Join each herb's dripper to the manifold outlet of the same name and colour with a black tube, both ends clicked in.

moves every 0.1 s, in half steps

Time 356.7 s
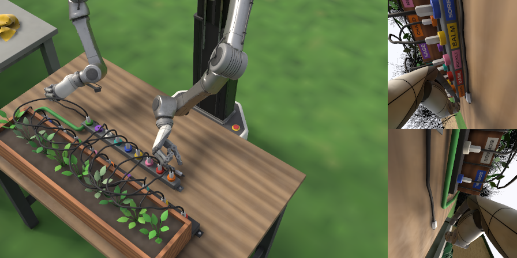C551 R351824563423545545451504413008t516533634i517568635m507547580r489543571e386740626 L488827472564544437571497570009t516467634i516432635m507453580r489456571e532736516

R491530509 L510538497
R494530505 L508534504503496498500
R494528502 L505516506500490497500i499496501
R497522500 L507516510502482496500i499494501
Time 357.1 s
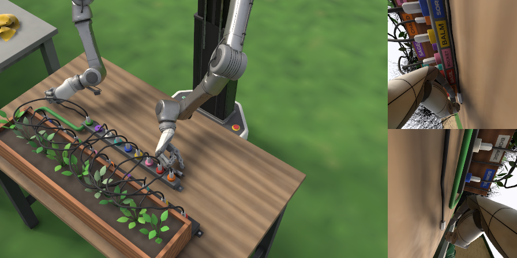C551 R349830565422544545451503413008t516533634i517568635m507547580r489543571e390743626 L489831472564545438570499571007t516467634i517435635m507453580r489456571e532739518

R500516500 L508516511502480496500i499494501
R500510500 L505512506502484496500
R501506502 L504518502502492496500i500497500
R502510499 L502518496502504496500
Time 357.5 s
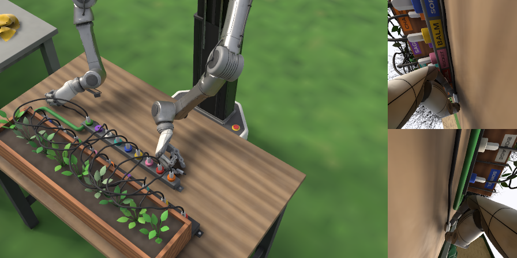C551 R349834565423545545452503413008t516533634i517568635m507547580r489543571e391746626 L490835474570545444563498577010t516467634i516430636m507453580r489456571e529743521

R502514499 L497506492500512497500i500501500
R503510500 L495502494502510499500i500499500
R500506500 Li500497501
R500504500
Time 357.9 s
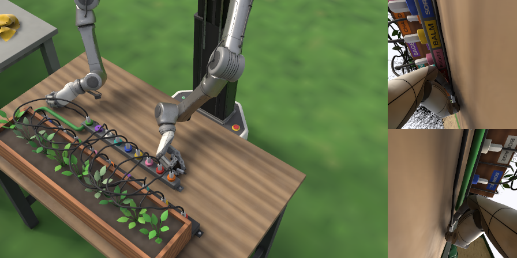C551 R349835564422544545452503413008t516533634i516568635m507547580r489543571e393748625 L490836473566545440568498573007t516467634i517434635m507454578r489456571e530743521

Li499495501m499498502
Rt500501500i500500501 Lt501498500i500498501
Rt501504500i501497500 Lt501495500i500502501
Ri501496500 Lt501495500i500503501
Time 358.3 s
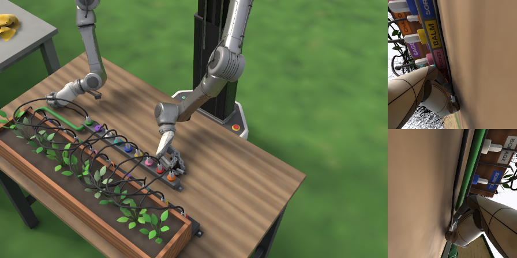C551 R349835564422544544452503413006t516535634i516567636m507547580r489543571e393748625 L490836473566545440568498573005t516465635i517435636m507455578r489456571e530743521

Rt501504500i501494500 Lt500499500i500501500
Rt501503500 Lt501489496i502509496m500498501r500500499
Rt500504499i501494498 Lt502478492i503519492m500499498r500500497
Rt501514495i503485494m500500497r500500498 Lt503472489i505527488m500500497
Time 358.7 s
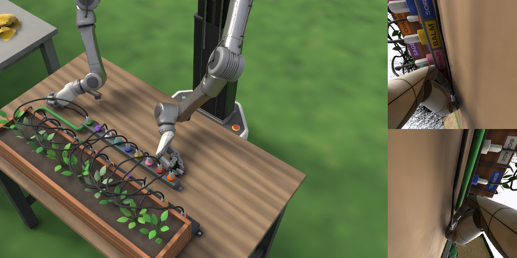C551 R349835564422544544452503412003t516537634i517566636m507547580r489543571e393748625 L490836473566544440568498573001t516463634i517436635m507454576r489456569e530743521

Rt503524490i505475489r500500497 Lt502474489m500500497r500500497
R501502504t502526489i505472487m500500496r500500497 Lt503473489m500500497r500500497
R505496504t502525489m500500497r500500497 L498492504t503474489m500500497r500500497
R511490502t502524490m500500497r500500497 L495478506t503474490m500500497r500500497e495482489
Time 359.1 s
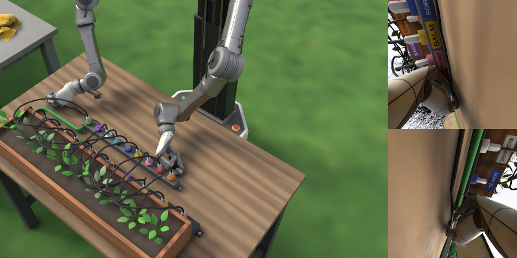C551 R349835564422544545452503413000t517539633i520564635m507547575r489543567e393747625 L489835473567545440568497573000t517462634i518438635m507454572r489456565e530743521

R512464499t502524490m500500497r500500497 L491458509t502474489m500499497r500499497
R514446499t501518493i501480492m500500497r500501497e473462497 L491444509t502476491i503522490r500499497
R513450501t500514495i500484494m500500497r500501497e479466495 L494448509t503473489i504524489m500499498r500499497
R510464500t501517494i502481493m500500497r500501497e488478494 L496462508t502477491i499522490m500499499r500499498
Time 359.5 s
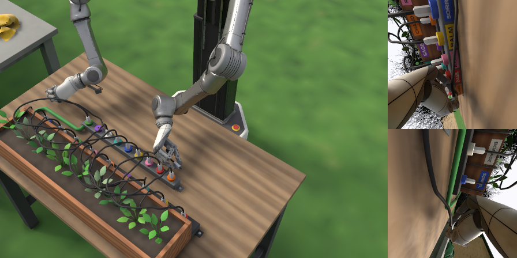C551 R351826563422545544452503412001t517538634i517564635m507547571r489544563e387740626 L488826474566545440568497573000t517462634i522438635m507453569r489455561e531736517

R504480499t500516494i502483494m500500497r500501497 L498480504t502480492i496519491m500499499r500499498
Rt499511496i501488496m500500497 Lt502488496i495511495m500499499r500499499
Rt499511496m500501498r500501499 Lt503489497i492510496m500499499r500499499
Rt499511496i502488496r500502499 Lt503488497i500510497
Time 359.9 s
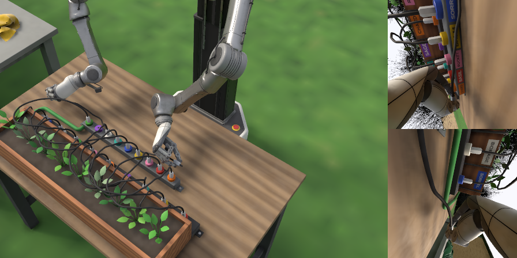C551 R352824563422545545452504413002t516538633i517564635m507548568r489546560e386739626 L487824474567545441568496573002t516463634i517438635m507452568r489454560e531735516

Rt498512496m500501499 Lt503488496
R501496502t499515495i503485495 L501496502t503485495i502513495
R504484502496504495500t498518494i503483494 L501488502504498505500t504483494i503516494
R508468501493506490500t498518493i503482493 L501476502507494510500i503517493
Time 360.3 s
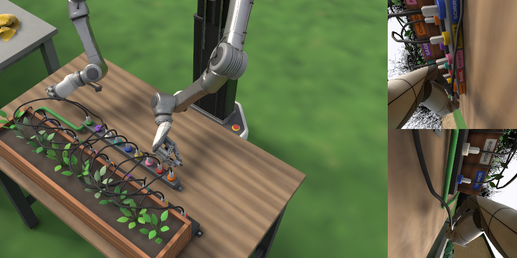C551 R352822563424547545450503413002t517538633i518563635m507549567r489547560e385738626 L487823475566547442567497574001t517462634i517437635m507452567r489453560e532734515

R514448502485512483500t498518493 L502456503510488517500t504482494i503518494
R522432504482516479500t498520492i503480492 L502442506515486524500e533452474
R531420505480518475500t498524491i504476490 L503434508518484529500t504480492i504519492e542444472
R539418506480518473500t499528488i505472487 L503432510520482527500t504476490i504523489e545448477
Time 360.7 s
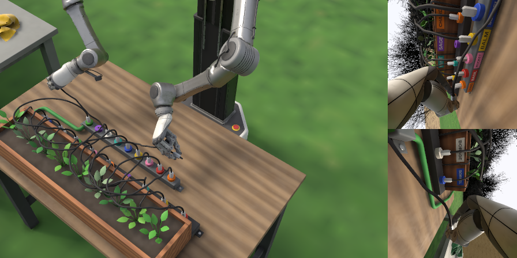C551 R358809563438564545442501419001t517538633i517563635m507549567r489547560e378729631 L487812476562564455560499580001t517462634i519438635m507452567r489453560e539725510

R545420504480520473500t499532485i506469484 L505432514520482527500t505472488i504527487e547452480
R549422506480520473500t500535483i507466482e474462522 L506432515520482527500t505468486i502531484e548454485
R552424507477520472500t500538480i506463478e478466524 L506432518518482529500t506465483i501534481e551456488
R552424507477520472500t500538480e480470524 L506434518521480529500t507461480i506536479e549458492
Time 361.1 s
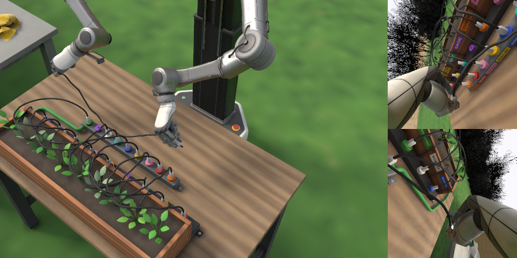C551 R369794564458582540432501427000t517539633i518563635m507548567r489547560e371721637 L488799480552581473549498587001t517462634i518439635m507452567r489453560e551714506

R550424508479520471500t500537480 L506436518521480529500t507461479e550458494
R550424508480520473500t499537481 L507436517520482527500t507461479e549462496
R551426505480520473500t499537481 L506434518518482529500t507464483i507532483e550458498
R552430504480520473500t499537481 L506434518520482527500t507463481i507534481
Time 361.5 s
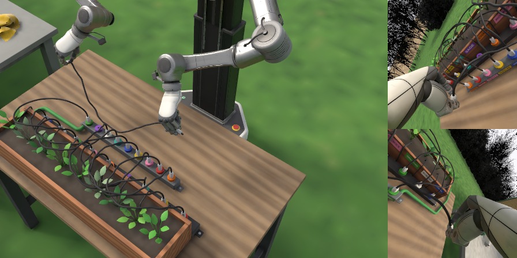C551 R380779564480593530423504436000t517539633i518563635m507548567r489547560e368716643 L488786484535593491538494592000t517462634i517438635m507452567r489453560e562706505

R555434497479520471500t499537480 L505436516521482529500t507461480i508536480
R554438493479520471500t499537480 L505436516521482529500t507461480
R557444483479518471500t498537480 L504438519520482527500t507465483i507532483
R560450476480518473500t498537481e505500486 L501440519518482529500t506470487i506528487
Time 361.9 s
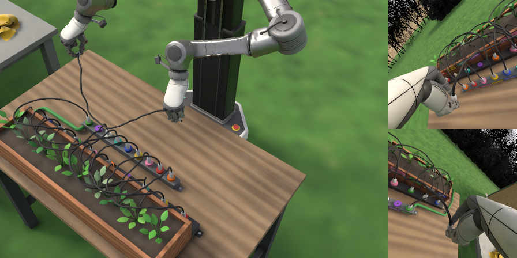C551 R393767561503599516417512446000t517540633i518563635m507549567r489547560e367715645 L488774488516598509528487595000t517461634i517438635m507452567r489453560e574698507

R561456468480518473500t496530486i505469484e507504480 L494442519518482529500t505478492i504520492m500499499r500499499
R560458464479520471500t493522491i503476490m500501499r500500499e511508475 L491442519521482529500t504480493i503518493
R560460464479520471500t493516494i502482493 L486446522521484529500t504482494i502517493
R563460464477518472500t494521492i504478491 L484444522520482530500t505480493i502520492m500500501r500501501
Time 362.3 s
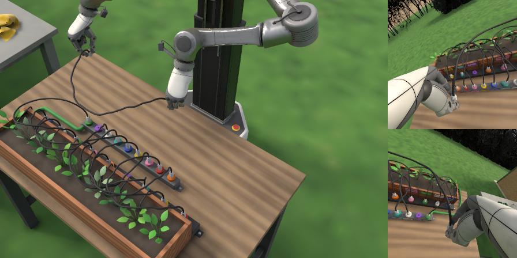C551 R406759552524597499413521456002t517539633i518563635m507549566r489547559e369716641 L485762493493597523519478596002t516462634i517438635m507451566r489453559e582692509

R563462464477518472500t494525489i504473488m500500501r500500501 L482446523520482527500t504482493i503517493
R559464462478518474500t495529487i502471486 L480450520520484527500t505482493
R545474460480518480500t494525489i497479490 L470462507513486525500t505482493
R527488456481520487500t495528487i501473487 L462476488506486522500
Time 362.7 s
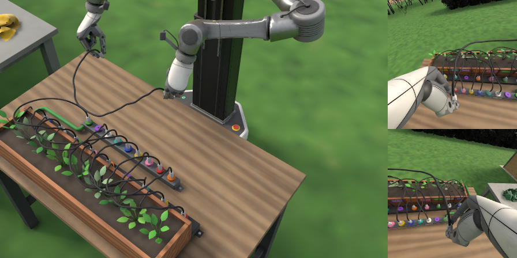C551 R418752543538590481412530463000t517539633i520563635m507549567r489547560e373721635 L479753495472590532513470595001t517462634i517437635m507451567r489454560e586689511

R502510449485520496500t496532484i503469483 L447496462497488517500t504482494e467520485
R484528445488520507500t495528487i503471486 L436514440489490513500e446532480
R476542446488520511500t494524490i504474488 L430528427484492509500t505480493i504520492
R475550452489520513500t494528487i505470485e524524472 L430538427483492507500t505476490i504523490
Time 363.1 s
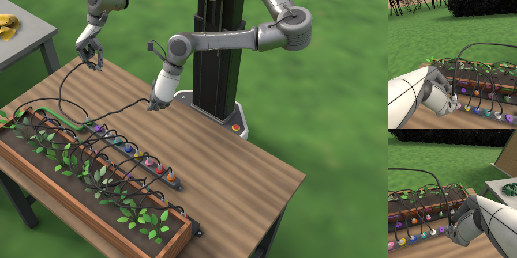C551 R414759531532589468406524474001t517539633i517563635m507549567r489547560e377726629 L465757482462589524509477597001t517462634i519437635m507451568r489454560e578694508

R480562463491522514500t495532484i506467482e526528478 L436550435481492509500t506472488i505527487
R488572474491522514500t496536482i507464479e531540482 L443564442480492510500t506469486i502531484
R494582482491522514500t496537481i506462478m500499500e535550487 L450580452479492508500t506466483i502535480
R494584485489522515500t496537481i506463478e538550487 L456592460479492508500t507462480i507537478
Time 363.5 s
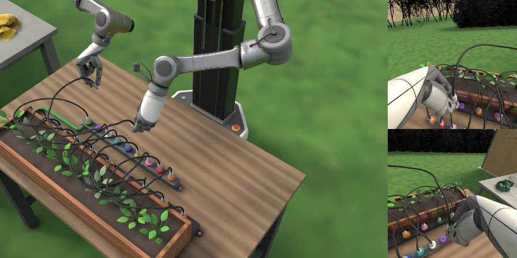C551 R411774524518590459402514488000t517539633i518562635m507549568r489547560e383734625 L453771469457589511505490599000t517461634i518438635m507451568r489454560e565708506

R495586486491520514500t496537480e541550488 L460600465480492510500i508537479
R497584485489520513500t496537480e544548485 L464602467481492509500
R498582487489520513500t495537481e545546484 L471598474481492509500t507463481
R497580490491520511500t495536481i506462478e545542484 L476592480481492509500
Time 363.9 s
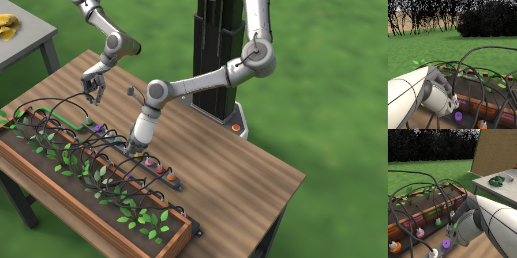C551 R410792520503588452400505502000t517540633i518563635m507548568r489547560e392744622 L446791462451587499500501600000t517461634i517438635m507451568r489454560e556726510

R495576494493518510500t495536481e547538486 L485586489483492507500
R495568494493516510500t495537481e544532485 L490576493485494506500
R495550496494512509500t494536481 L493556498488496504500t505461479i508538478
R496532498496506505500t494536481 L497536500492498503500t505461479
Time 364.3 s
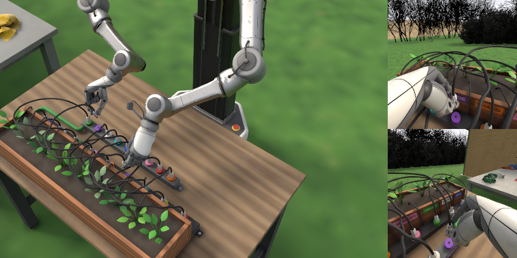C551 R409805518493586449401499512000t517540633i518563635m507548568r489547560e400751620 L443805459448585490496510599000t517461634i517437635m507451568r489454560e550739516

R498512501497502502500t493533483i505465481 L500516503t505461479
Rt491526488i504472486 Lt505461480
Rt493518493i503480492m500501499r500500499 L501498504497498500500t505461480
R500498503t493516494i502483493 L500498503t504468485i506532484
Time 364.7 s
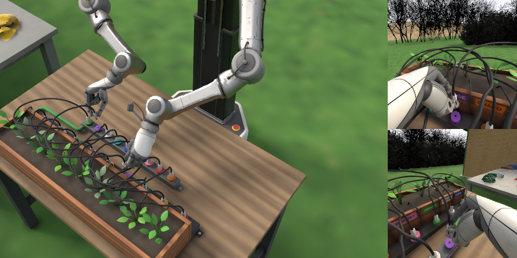C551 R409806518492585448401498512001t517539633i521563635m507549567r489547559e402752620 L444807459448585488495511599000t517461634i517437635m507451568r489454560e550742517

Rt493517494 Lt502476490i504525489m500500498r500499499
Rt493517494i499484494r500500501 Lt502482494i503519493m500500499
Rt493518493i501483493m500499501 Lt502482494
Rt493518493 Lt502481493m500500501
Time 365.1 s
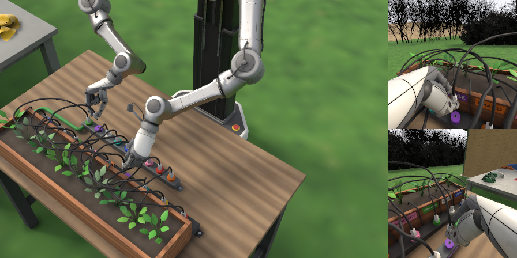C551 R408806518492585448401498512001t517538633i517563635m507549567r489547560e402752620 L444807459448585488495511599001t516462634i517438635m507451566r489453559e549742517

Rt493518494i503482493 Lt502480493r500501501
Rt493518494 Lt502480493
Rt493518494 Lt502480493
Rt493518493 Lt502480493
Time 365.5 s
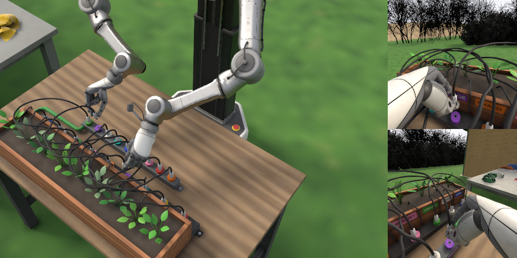C551 R408806518492585448401498512001t517538634i517563635m507548567r489547560e402752620 L444807459448585488495511599001t517462634i517437635m507451567r489453560e549742517

Rt493518493 Lt502480493
Rt493518493 Lt502480493
Rt493518493 Lt502480493
Rt493518493 Lt502480493
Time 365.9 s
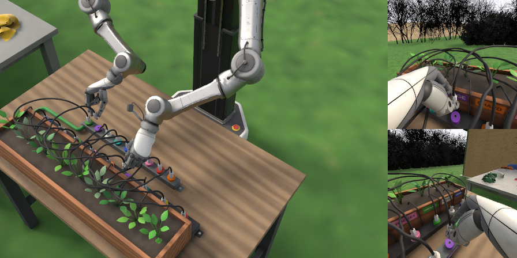C551 R408806518492585448401498512001t517538633i517563635m507548567r489547560e402752620 L444807459448585488495511599001t517462634i517437635m507451567r489453560e549742517

R501514504494500505500t493518493e516518505 L501512504501500502500t502480493
R502538506484500512500t493518493e537548520 L501536504503500500500t502480493
R502550506482500513500t494520492i504480491e548560525 L501546504503500500500t502478492i504521492
R501544504t494524490i504476489e539544516 L500540503t503474490i505525489
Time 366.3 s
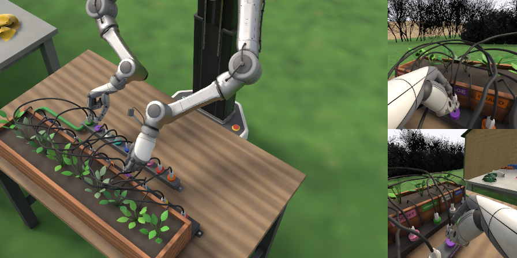C551 R409813518487580441401493513001t517538633i519562635m507548567r489547560e407759623 L444814459448585489495510599001t517462634i518438636m507451567r489453561e548745519

R500530503t495528488i505473487e526524506 L500530503t503470487i505529486
R500520503t494526489i501476489e520514503 L501524502t504466484i506532483
R500516503t493517493i499485494m500501499r500500499e518514501 L500518503t505463481i508536480
R500512503t494517493i501484493e518514501 L501514504t505459478i508539477
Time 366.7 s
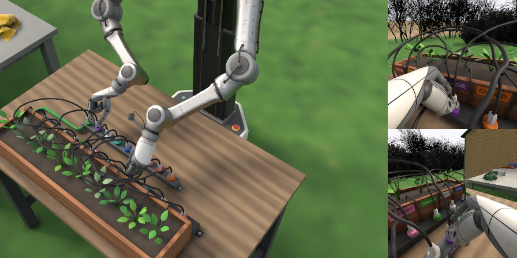C551 R408818518486579441401493513001t517539633i520563635m507549567r489547560e412763625 L443819459448585489496510599000t517461634i517438635m507451567r489453561e546748521

R500512503t493517494i499484494 L501512504t505460479
R501514504t493518493i501483493m500500501 L501514502t505460479
R501512504t494520492i503481492r500500501 L501512502t505460479
Rt494524490i504476489 Lt505460479
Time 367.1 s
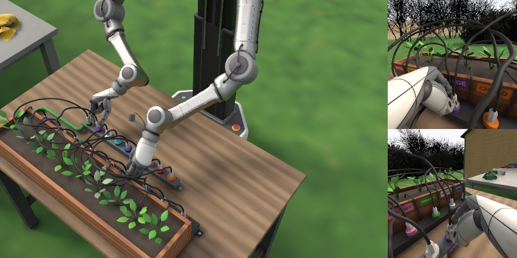C551 R409820518486579440401492513001t517539633i520563635m507549568r489547560e413765626 L444820459448585489495510599000t517461634i518438635m507451567r489453561e545749523

R499506498t495527488i504473487 Lt505460479
Rt496530486i501471486 L498508501t505460479
Rt497535483i502467482 Lt505460479
Rt497537481i505463478 Lt505460479
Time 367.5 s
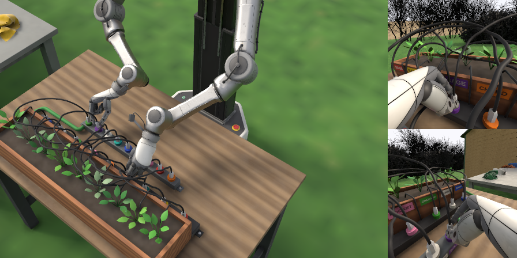C551 R409820518486579440401493513000t517540633i519563635m507549568r489547560e414765626 L443820459448585489495510599000t517461634i518438635m507451567r489453561e544749523

Rt497536481 Lt505460479
Rt497536481 Lt505460479
Rt497536481 Lt505460479
Rt496535483i505463479 L501508502t505461480i508539478
R500510503501502502500t495533483i505465480 L501512502497500500500t505462481i507537479
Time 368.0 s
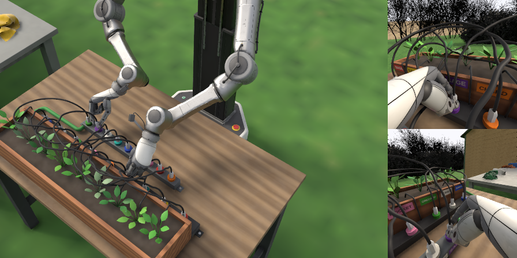C551 R409820518486579440401493513000t517540633i519563635m507549568r489547560e414765626 L444820459448585489495510599000t517461634i518438635m507451567r489453561e544749523

R500516503502502506500t495532484i505466481 L502516503496500501500t505463482i507536480
R500518503502500506500t494531485i504467482 L502520503496500501500t504464482i507535481
R500518503501500504500t494531485 L503520500497500500500t505464483
R497518502t493530486 Lt504465483i506535482
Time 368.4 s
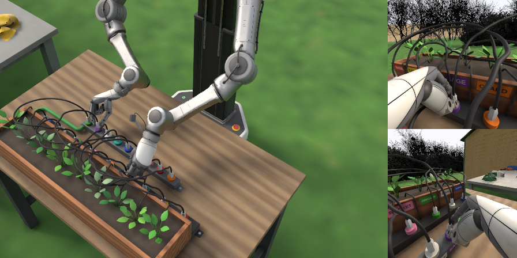C551 R409821518483578440402489513000t517540632i519563635m507549568r489547560e415765625 L444821460447584487496513599000t517461634i518438635m507451567r489453561e544751524

Rt493530486i504468483 Lt504465483
Rt503530486 Lt504465483i506534482
Rt503530487 Lt504466484
Rt503529487i505468484 Lt504466484
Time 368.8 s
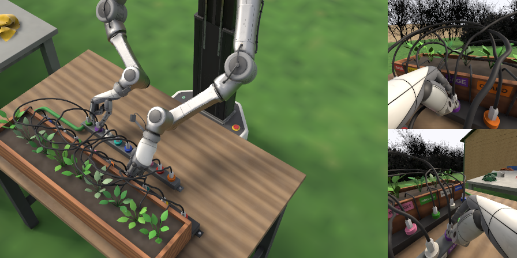C551 R409821518483578440402489513000t517540632i519563635m507549568r489547560e416765625 L444821460447584487496513599000t517461634i518438636m507451567r489453561e544751524

R496514501t502521492i503477490 L500516500t504467485i506533483
R498506501t501507498i501493498 L501506502500500500500t502477490i503524489m500500502r500501502
R500500503500500500500t500500499i501500500 L501498504t500494498i500506497m499501506r500503507
R500498503t500500499i501500500 L500496503t499506500i499495500m499503509r500501508
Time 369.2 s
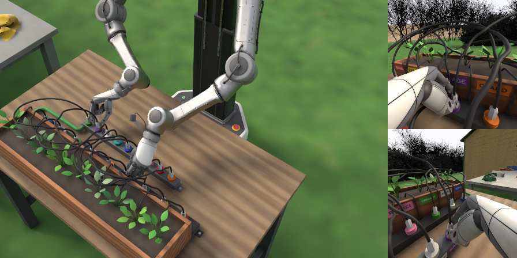C551 R409821518483578440402489513002t517539633i518565636m507549568r489547560e415766625 L444821460447584487496513599001t517461634i521437636m507451570r489455563e545751524

R500494503502500499500t500499500i501500500 L498492501501500502500t499507500i496493500m500500508r500501507
R500482500505500494500i500500499 L500482500508500501500t499507500i497494500m500500503r500501507
R498472497509500486500t500498500i500502499 L499470498514500502500t499503501i497496500m500500502e498466477
R495468494513500483500 L496466498517500500500i498497500m500500502r500501504
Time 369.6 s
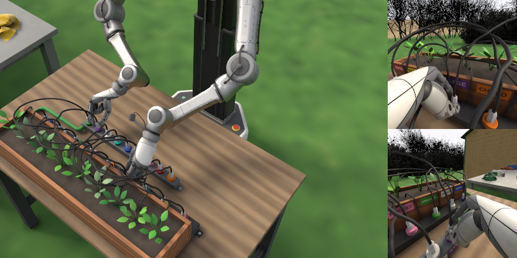C551 R409818518487581443401493513004t516537633i518566635m507549568r489547560e414765625 L443819460447584491496508600011t515469634i516431635m507453577r489457573e546748521

R495472494511500485500 L496470495516500501500t500499500
R500484497507500490500t499498501i499501501m500499504r500498503 L496482498510500500500m500500502r501500500
R500494500m500499506r500499505 Lr500500499
Rt500498501m500500506r500499506 Lr500500498
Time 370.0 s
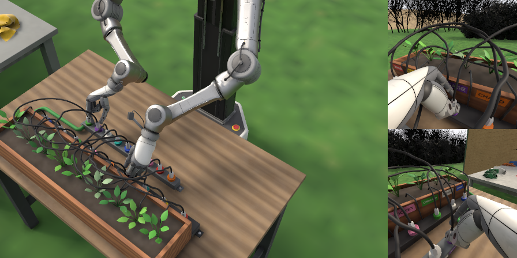C551 R409815517493585448401500513007t516535633i518568636m507548571r489546563e412763624 L443815459447585498495500600009t516468634i516431635m507453580r490457574e546743519

Rt500498501i499500500m499499507r500499506 L498494501
Rr500499505 Lr500499498
Rm500499504r500498504
Rm500500502
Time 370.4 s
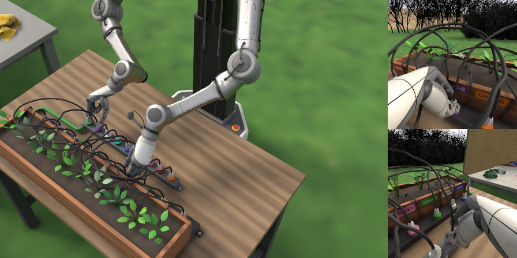C551 R408815517493585448401500513009t516533634i517568636m507547579r489544571e412763623 L443815459447585498495500600009t516468634i516431635m507453580r489456572e546743518

R498498504m500500502 Lr500500499
R498500504
hold
Lr500501499
hold
Ri500499500 Lr500501500
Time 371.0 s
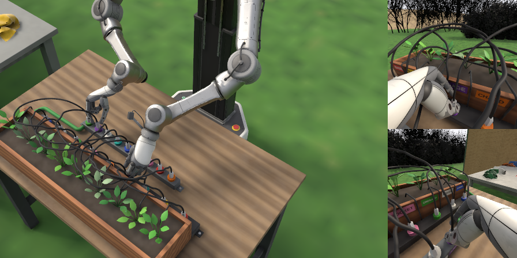C551 R408815517493585448401500513009t516533634i517568636m507547580r489543571e412763624 L443815459447585498495500600009t516468634i516431635m507453580r489457571e546743518

R499498506t500504500i500495500 L500496500t501497500i500502500
R501498512t501505500i501494500 L503496500t501496500i501504500r500500501
R499498513i501494500 Lt501496500
R500500510t501504500i501494500 Lt500496500i500503500
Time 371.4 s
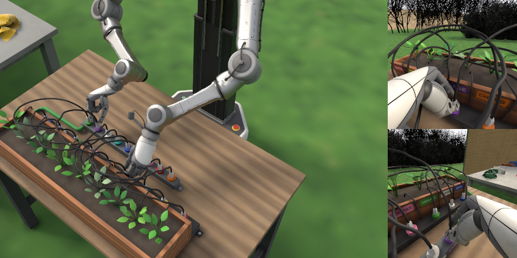C551 R408815518493585448401500513001t516537634i518562636m507547580r489543571e412763625 L444815459447585497495500600003t516463634i517436635m507453580r489457572e547743518

Rt500504500i500494500e496496495 Lt501497500i500503500
Rt500504500i500494499 Lt500496500i500503500
Rt501504500i501493499 L500500503t500496500i500503500
R501500502t501505500i501493499 Li500503500
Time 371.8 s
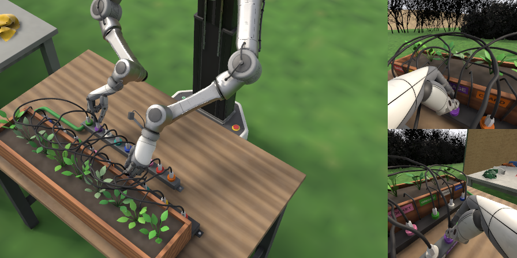C551 R408815518493585448401500513000t517539635i518559636m507547580r489543571e411763625 L444815459447585497495500600000t517459634i517439635m507453580r489457572e547743518

R500504500t501506500i500497499 L502504503t501496500i501504500
R498510501t501512496i502488496m500500499 L504512502t501495500i501504500
R500516503t503524491i505476490m500500497r500501497 L502518503i501505500
R500518503t502519493i503481493m500500496r500500497 L502520503t501491497i501509497r500500499
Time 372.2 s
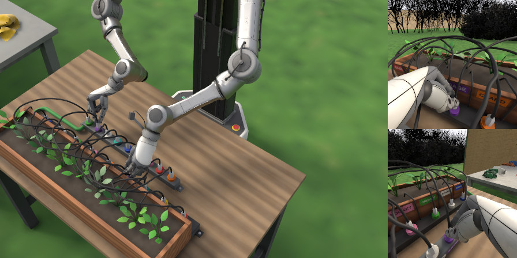C551 R409816518493584447401500513000t517540635i518557636m507547578r489544569e411763625 L444815459446584497496501600000t517458635i518439637m507453580r489457572e546744519

R498518501t502516495i503485495r500500497 L502520503t501490497i501511497m500500499r500500498
Rt501511497i502489497m500500498r500500498 Lt501490497m500500498
Lt501490497m500500497r500499498
Rt501511497 Lt501489497
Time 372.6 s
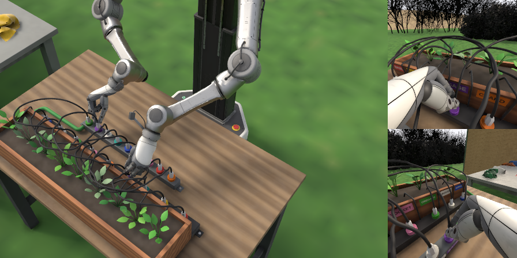C551 R409816518493584447401500513000t517540635i518558636m507547575r489544567e412763625 L444815459446584497496501600000t517459635i517441636m507453577r489456569e546744519

Rt501510497m500500501r500500501
Rt501510497 Lr500500499
Rt501510497 L504520499t501489497
R498516501t501510497 L506520498t501489497
